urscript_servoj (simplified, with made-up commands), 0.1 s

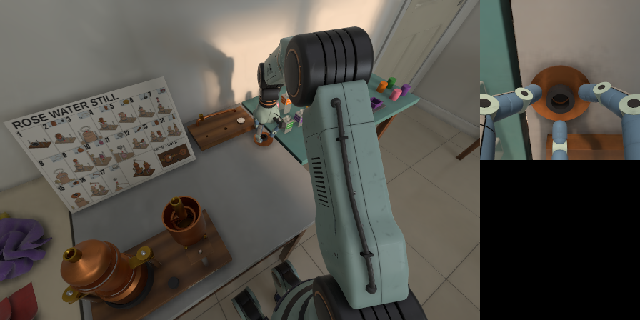R joints 23 36 81 5 53 -86, 512 -227 33, 0 0 -100, 50 87 0, 47, tips 0 -31 146, 28 16 146, -27 16 146. Torso joints 184. Base. Camera 43 170 627, 53 -33 -78, -52 -85 0
servoj([0.4049, 0.6262, 1.4197, 0.0910, 0.9193, -1.5036])
rq_move(171)
set_thumb([0.000, -0.031, 0.146])
set_index([0.028, 0.016, 0.146])
set_middle([-0.027, 0.016, 0.146])
set_torso([0.184])
set_base([0.000, 0.000, 0.0000])

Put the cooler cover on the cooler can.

servoj([0.4038, 0.6389, 1.4248, 0.0923, 0.9000, -1.5043])
rq_move(184)
set_thumb([0.000, -0.027, 0.146])
set_index([0.025, 0.014, 0.146])
set_middle([-0.023, 0.014, 0.146])
set_base([0.000, 0.000, -0.0004])
